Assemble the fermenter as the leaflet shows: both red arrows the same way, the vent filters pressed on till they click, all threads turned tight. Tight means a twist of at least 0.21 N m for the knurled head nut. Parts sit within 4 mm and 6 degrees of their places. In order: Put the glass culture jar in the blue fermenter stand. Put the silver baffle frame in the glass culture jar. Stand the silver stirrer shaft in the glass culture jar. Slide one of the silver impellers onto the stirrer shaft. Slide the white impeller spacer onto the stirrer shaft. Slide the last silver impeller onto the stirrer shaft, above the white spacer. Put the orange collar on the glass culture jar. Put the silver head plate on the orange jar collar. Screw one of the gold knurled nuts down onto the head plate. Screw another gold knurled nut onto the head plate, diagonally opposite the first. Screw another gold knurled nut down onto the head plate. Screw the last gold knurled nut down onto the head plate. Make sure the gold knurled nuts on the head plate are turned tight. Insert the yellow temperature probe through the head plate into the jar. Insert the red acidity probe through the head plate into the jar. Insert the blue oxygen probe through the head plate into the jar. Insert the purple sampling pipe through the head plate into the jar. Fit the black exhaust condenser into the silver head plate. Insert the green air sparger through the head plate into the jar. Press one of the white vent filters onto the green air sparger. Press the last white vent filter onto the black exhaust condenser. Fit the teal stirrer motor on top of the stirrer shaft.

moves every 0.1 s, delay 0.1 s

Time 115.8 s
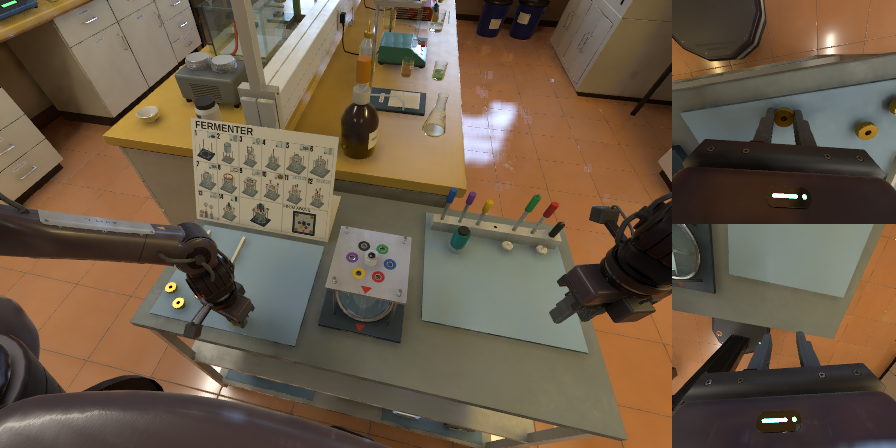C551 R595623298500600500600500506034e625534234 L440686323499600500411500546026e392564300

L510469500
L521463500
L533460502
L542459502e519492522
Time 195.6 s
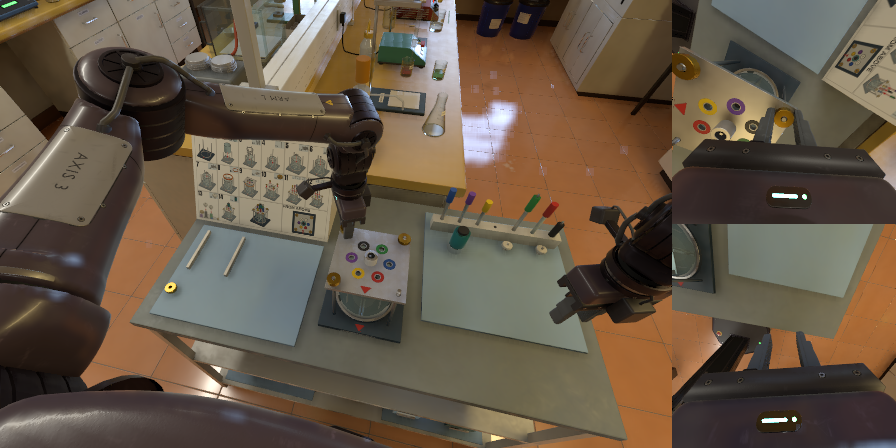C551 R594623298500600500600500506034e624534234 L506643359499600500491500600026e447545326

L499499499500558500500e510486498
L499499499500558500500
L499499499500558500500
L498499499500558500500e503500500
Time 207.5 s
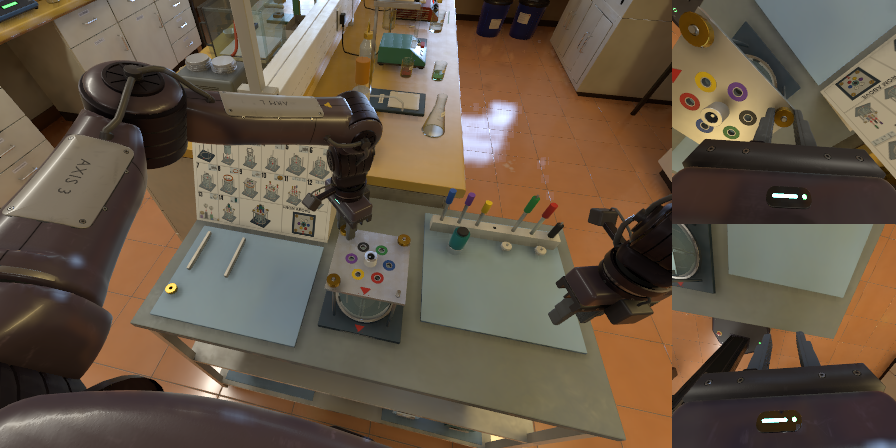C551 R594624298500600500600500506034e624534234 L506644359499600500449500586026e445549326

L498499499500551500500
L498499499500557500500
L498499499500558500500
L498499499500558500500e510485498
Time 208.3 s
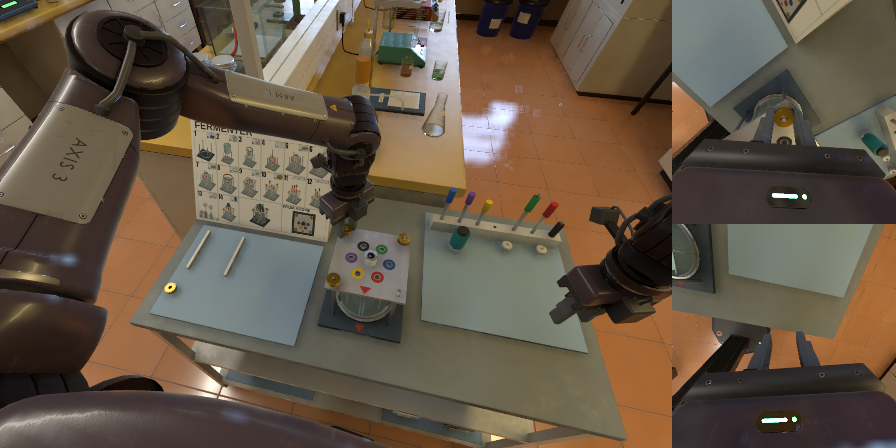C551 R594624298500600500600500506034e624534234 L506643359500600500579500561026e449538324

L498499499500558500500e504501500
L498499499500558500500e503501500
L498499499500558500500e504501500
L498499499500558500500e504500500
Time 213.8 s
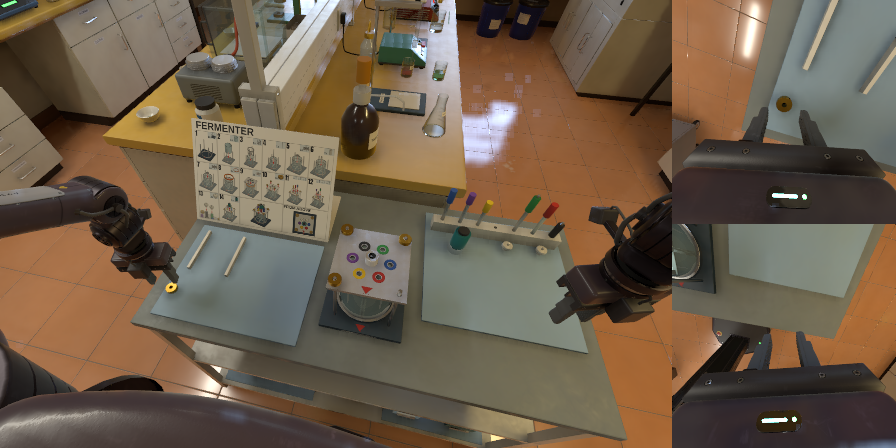C551 R595624299501600500600499506034e625534234 L394675345500600500600500505044e383557289

hold
hold
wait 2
L502498498
L503498498
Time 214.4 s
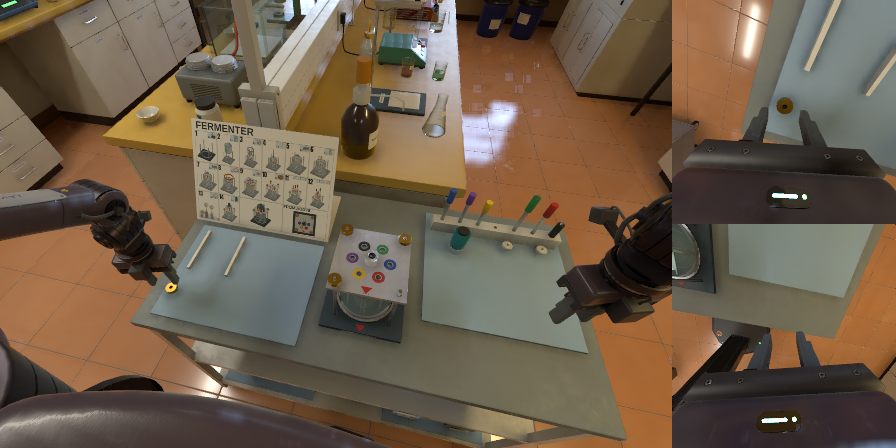C551 R595624299500600500600499506034e625534234 L393676345500600500600500505044e383557289

hold
hold
hold
L500506499
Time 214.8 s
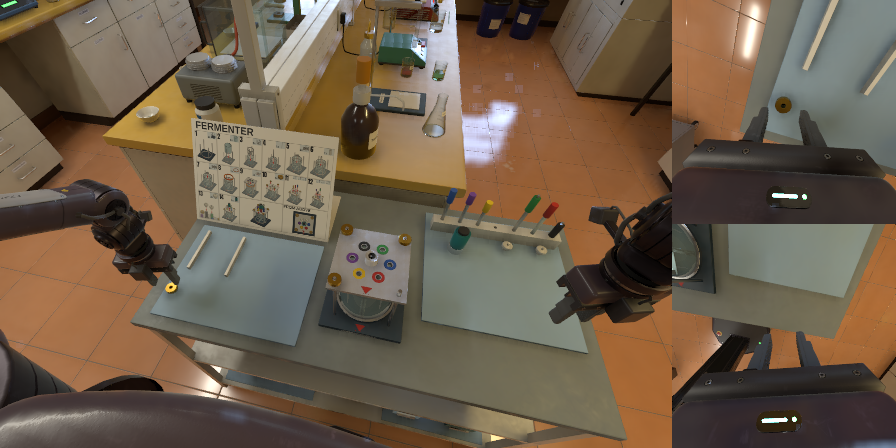C551 R595624299500600500600500506034e625534234 L394676345500600500600500505044e382557289

L500513499499500501500
L500516499
L500516500
L501514498
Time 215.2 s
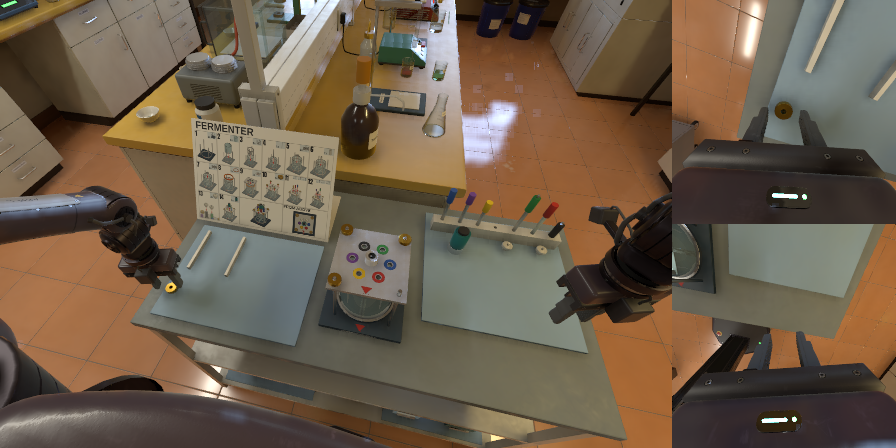C551 R595624299500600500600500506034e625534234 L394682345499600499600501504044e385559292

L501510498
L500505499
hold
hold
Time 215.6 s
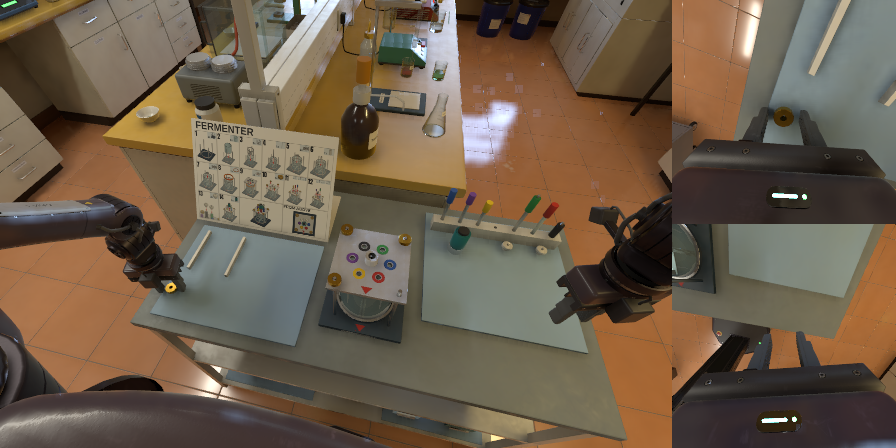C551 R595624298500600500600499506034e625534234 L394686345499600499600501505044e387561294

L501498499500500500460
L501498499500500500460
L500499498501500500460
L500499498
L500499499500500500460
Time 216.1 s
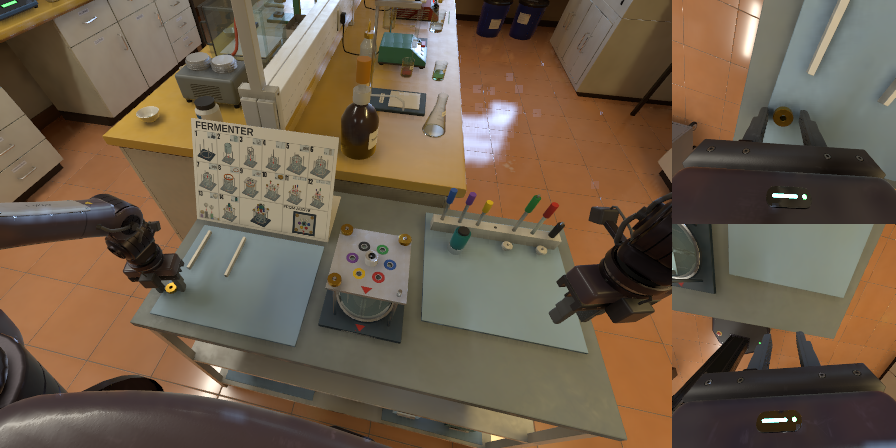C551 R595624298500600500600500506034e625534234 L394686345500600499600501505044e386561294

hold
hold
hold
hold
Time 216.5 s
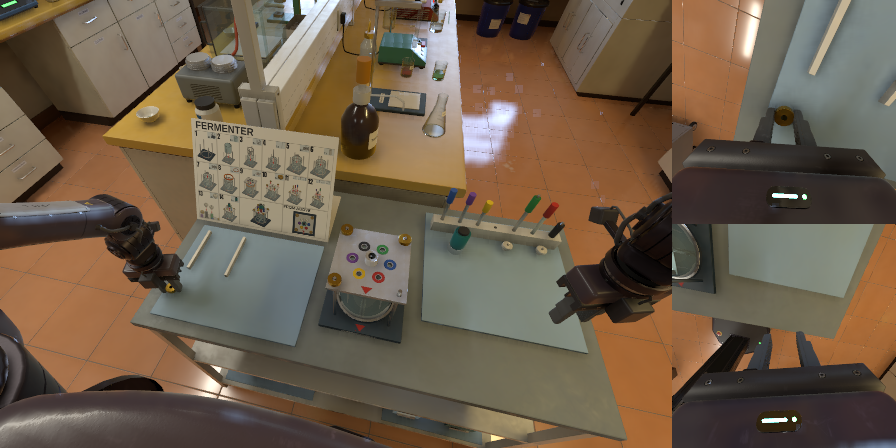C551 R595624298500600500600500506034e625534234 L394686345500600500600500505026e386561294

hold
L501488499
L502477498500499500500
L507467497500496500500
L516461496500492500500
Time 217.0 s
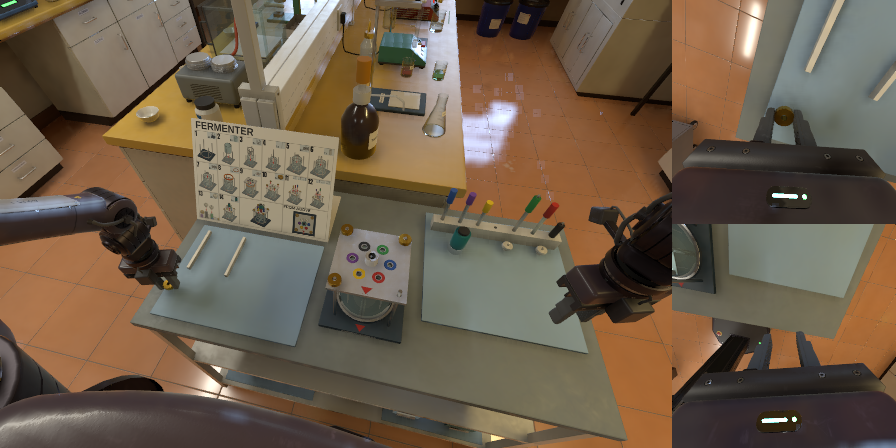C551 R595624298500600500600499506034e625534234 L394679344499600500600501506026e385559291

L535465493500483500500
L552473490500474500500
L558478489499471500500
L559479490499471500500
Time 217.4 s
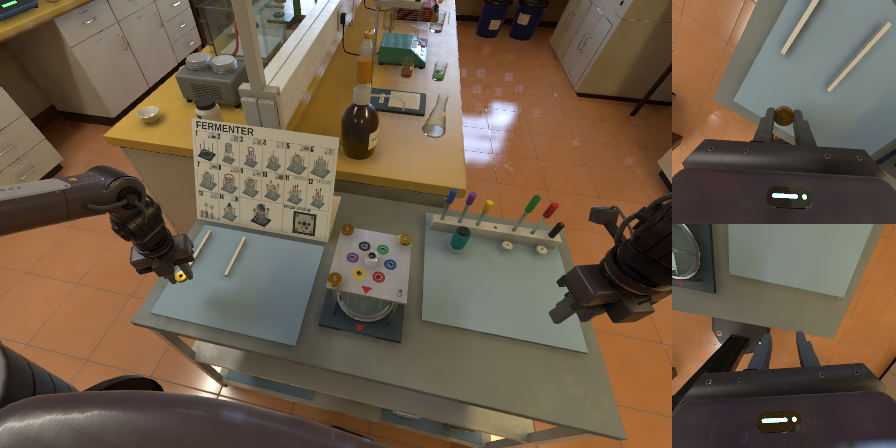C551 R595624299501600500600499506034e625534235 L412666342499600500593500536026e381556286

L559479490500470500500
L558479489500470499500e514497523
L558479488500470499500e518495527
L558478488500469500500
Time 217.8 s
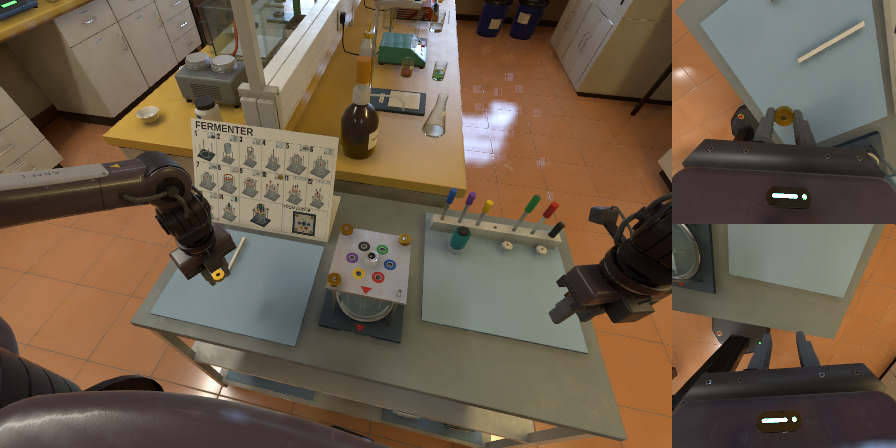C551 R595624298500600500600500506034e625534234 L438656337500600500568500573026e385555293

L558479488499469500500
L559479489499470499500
L559479489500470499500e537495534
Re499499503 L559479489500470500500e545482535
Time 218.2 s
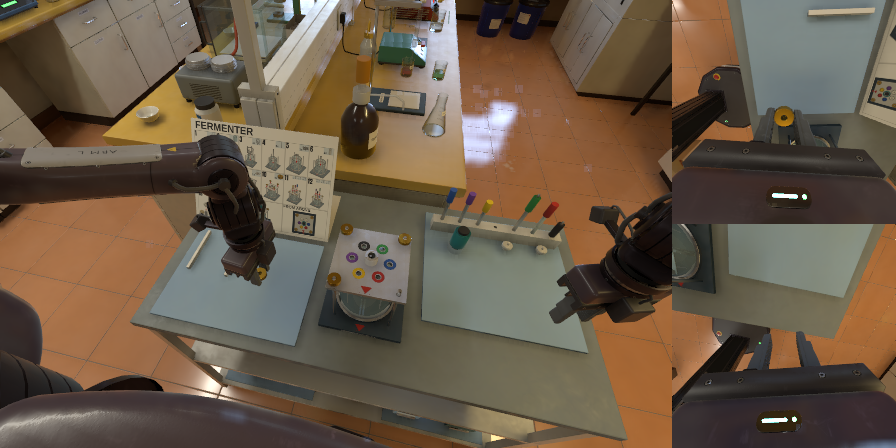C551 R595623298500600500600500506034e625534234 L460648333500600500534500594026e396554306

L558478488500470500500e553470533
L558478489500469500500e555468527
L557479489500469500500e556473520
L557479489500470499500e557477514
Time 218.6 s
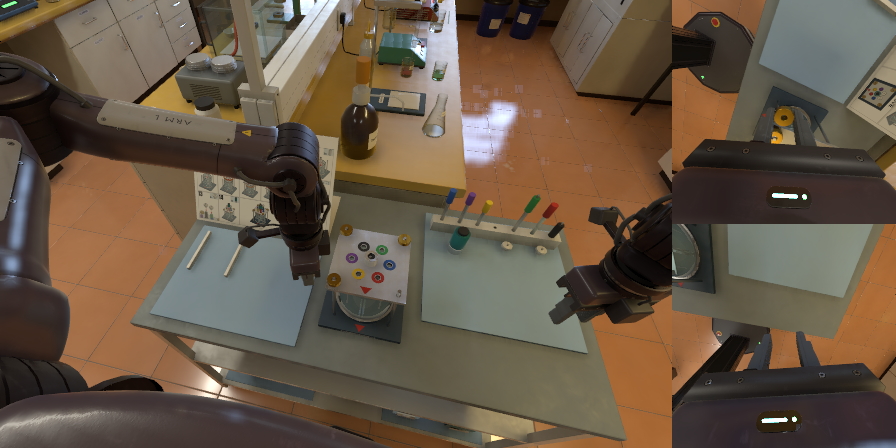C551 R594624298500600500600500506034e625533234 L489638327500600500482500598026e418543320

L557478489500470499500e557476508
L557478489500470499500e556482504
L556479489500470500500e555485499
L553481490500471499500e553489495
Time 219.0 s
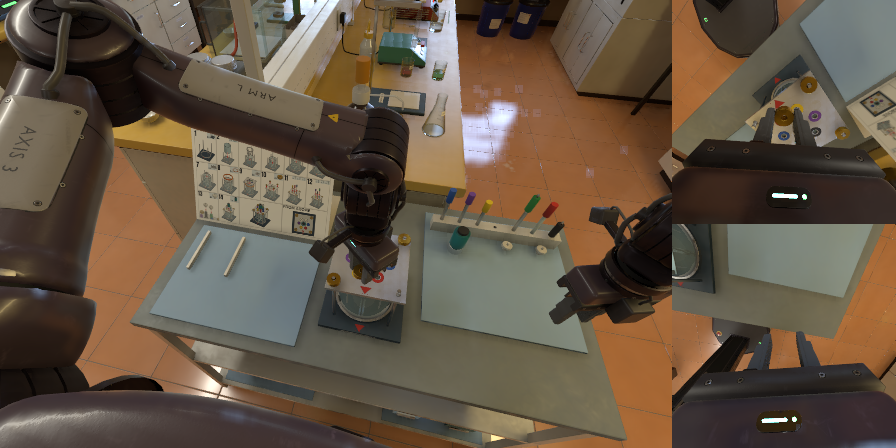C551 R594624298500600500600500506034e624534234 L512630323500600501445499584026e443534323

L542493492500478499500
L527506494500486499500
L511514497500492499500
L501516499
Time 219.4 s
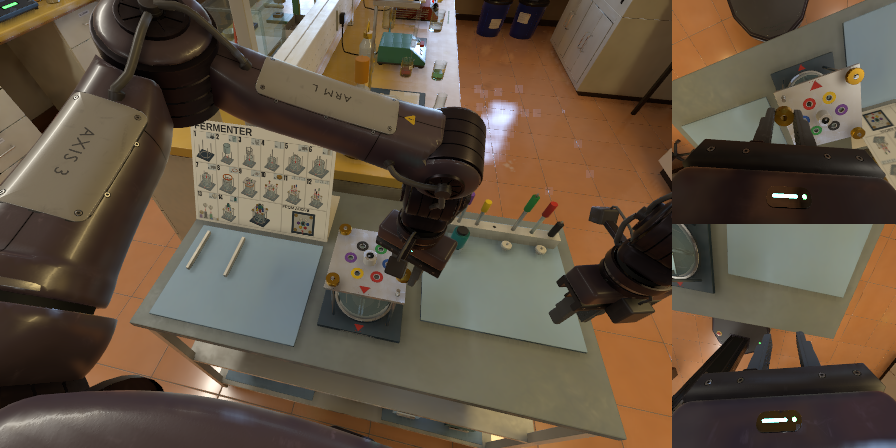C551 R594624298500600500600500506034e624534234 L531627320499600500420499560026e460532322

L498510500
hold
hold
hold
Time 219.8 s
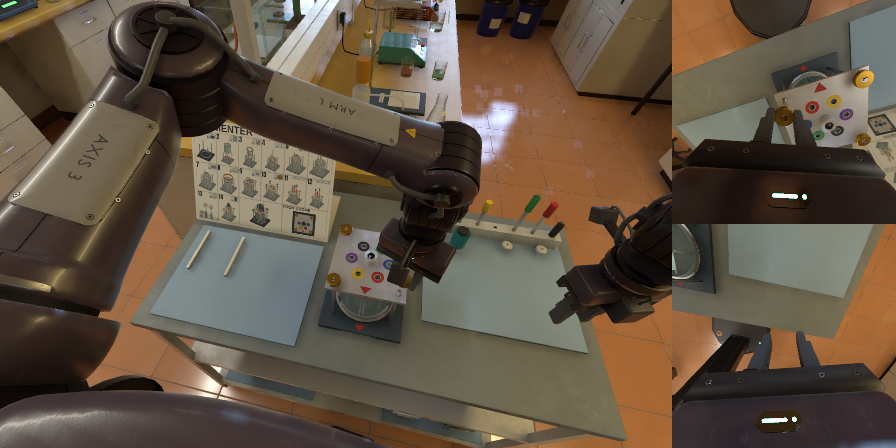C551 R594624298500600500600500506034e624534234 L532631319500600500419500558026e462535322

L498499499
hold
L498503499
L498509499
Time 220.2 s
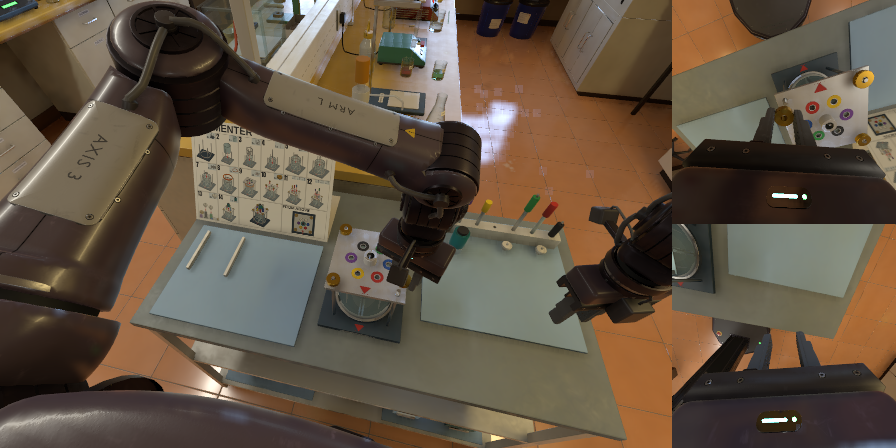C551 R594624298500600500600500506034e624534234 L532631319500600501419500558026e462535322

L498513499
L498512499
L499508499
L499503499
